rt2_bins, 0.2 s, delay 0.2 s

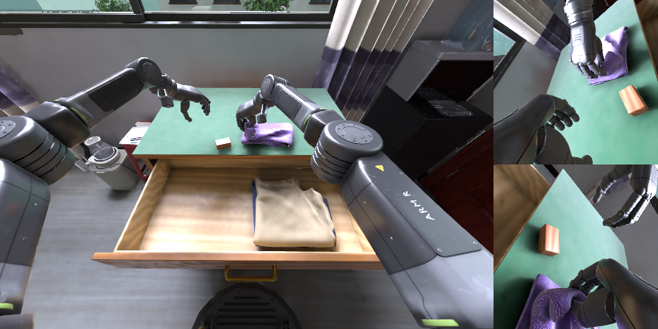R 744 -4 201, 25 -11 -96, 29 96 -3, 2, tips 19 42 123, 25 60 126, 4 59 126, -13 55 122, -28 56 109. L 736 192 266, 22 2 -98, -54 84 -10, 54, tips 15 -12 124, 21 -82 125, 4 -82 125, -13 -82 121, -27 -84 109. Base. Head 0 39. Camera 171 1 632, 65 0 -76, 0 -100 0

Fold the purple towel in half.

0 128 128 128 128 128 128 214 128 126 128 128 129 128 128 130 128 128 130 128 128 130 128 128 128 128 128 128 128 111 128 128 128 128 128 128 128 128 128 128 128 128 128 128 128 128 128 128 128 128
